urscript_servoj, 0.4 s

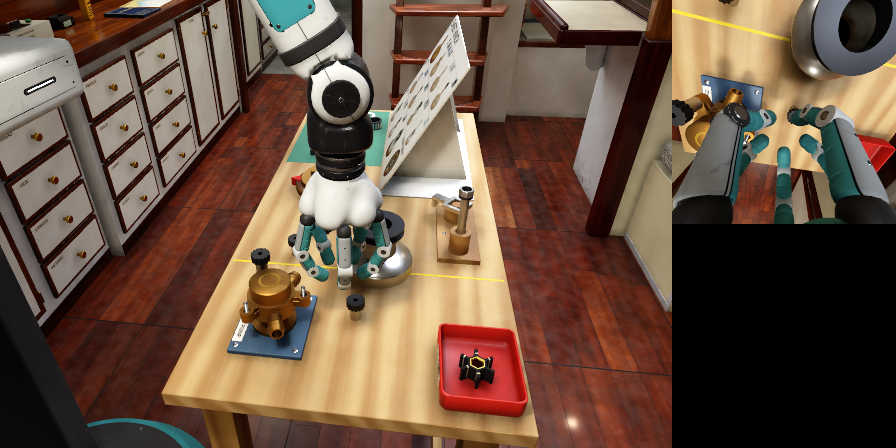R joints -15 47 104 0 29 53, 557 138 93, 0 0 -100, 80 -60 0, 41, tips 0 -29 146, 27 -8 147, 17 23 147, -17 23 146, -27 -8 146. Torso joints 864. Base. Camera 685 -391 529, -20 80 -56, 97 23 -2
servoj([-0.2692, 0.8264, 1.8146, -0.0027, 0.5025, 0.9176])
rq_move(189)
set_thumb([0.000, -0.029, 0.146])
set_index([0.027, -0.008, 0.147])
set_middle([0.017, 0.023, 0.147])
set_ring([-0.017, 0.023, 0.146])
set_little([-0.027, -0.008, 0.146])
set_torso([0.864])
set_base([0.000, 0.000, 0.0000])

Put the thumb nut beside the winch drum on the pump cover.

servoj([-0.2592, 0.9146, 1.7305, 0.0022, 0.4957, 0.1987])
set_middle([0.017, 0.023, 0.146])
set_little([-0.027, -0.009, 0.147])
